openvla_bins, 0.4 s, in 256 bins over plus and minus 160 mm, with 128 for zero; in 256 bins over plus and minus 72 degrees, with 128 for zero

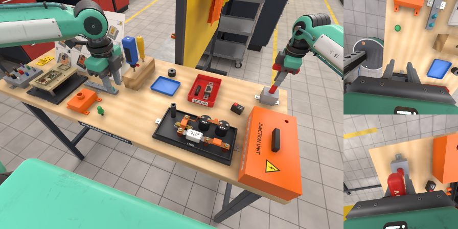R 429 -136 676, 0 64 77, -39 71 -59, 21. L -197 -99 570, 0 64 77, 39 -71 59, 34. Base. Camera 546, 0 -64 -77

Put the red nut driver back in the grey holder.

128 133 134 128 128 128 0 128 128 128 128 128 128 79 128 128 128
